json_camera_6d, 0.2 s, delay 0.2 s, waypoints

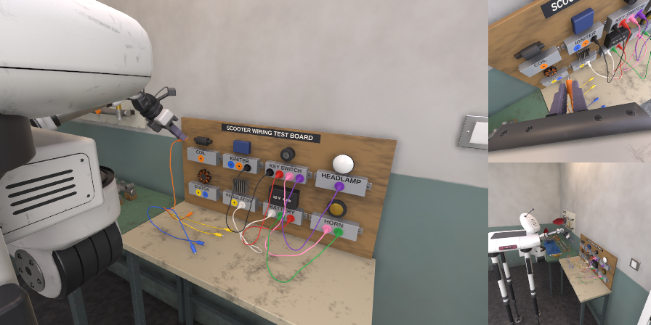R -220 -91 863, 49 55 67, 68 24 -69, 12. Base. Camera 563, 3 -95 -30
{"arm": {"position": [-0.220, -0.091, 0.863], "rotation": [0.543, -0.800, 0.255, 0.679, 0.241, -0.693], "gripper": 0.012}, "base": [0.000, 0.000, 0.000]}

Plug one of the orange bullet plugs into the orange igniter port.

{"arm": {"position": [-0.218, -0.187, 0.831], "rotation": [0.284, -0.945, 0.162, 0.859, 0.176, -0.481], "gripper": 0.000}, "base": [0.000, 0.000, 0.000]}
